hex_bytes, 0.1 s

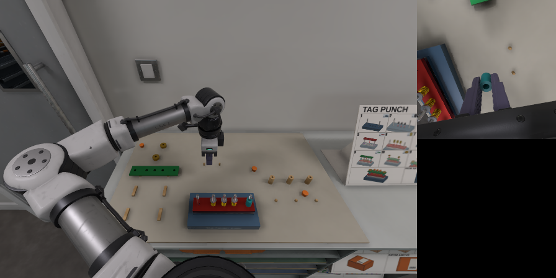R 3 458 402, 0 100 0, 1 0 100, 16. Base. Head 0 42. Camera 1455, 0 67 74, 100 0 0

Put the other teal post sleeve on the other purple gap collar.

8456E37A5800800800FFF800800800800800
